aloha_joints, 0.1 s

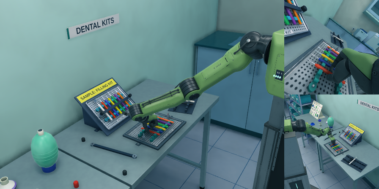R joints 31 36 34 -105 135, 335 -567 34, -13 -4 -99, -96 -26 13, 6, tips 15 32 125, 15 62 126, 6 43 74, -10 40 66. Torso joints 847. Base. Camera 1164 455 917, -54 -71 -45, -78 62 -4
[0.541, 0.628, 0.588, -1.831, 2.352, 0.06, 0.015, 0.032, 0.125, 0.015, 0.062, 0.126, 0.006, 0.043, 0.074, -0.010, 0.040, 0.066, 0.847, 0.000, 0.000, 0.000]

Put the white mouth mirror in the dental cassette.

[0.531, 0.632, 0.621, -1.862, 2.352, 0.06, 0.015, 0.032, 0.125, 0.015, 0.062, 0.126, 0.006, 0.044, 0.074, -0.010, 0.041, 0.066, 0.847, 0.000, 0.000, 0.000]
